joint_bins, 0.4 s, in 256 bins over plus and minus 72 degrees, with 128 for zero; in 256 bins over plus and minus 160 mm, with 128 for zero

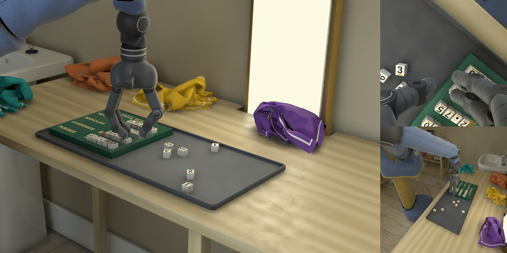R joints -34 124 26 129 -62 12 50, 566 -419 70, 1 1 -100, -17 99 1, 22, tips 0 -24 177, 15 22 178, -15 21 178. Torso joints 579. Base. Camera -769 -947 629, 90 26 -36, 29 -96 2

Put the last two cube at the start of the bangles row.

149 107 113 128 110 125 162 38 128 128 128 128 128 128 128 128 128 127 128 128 128
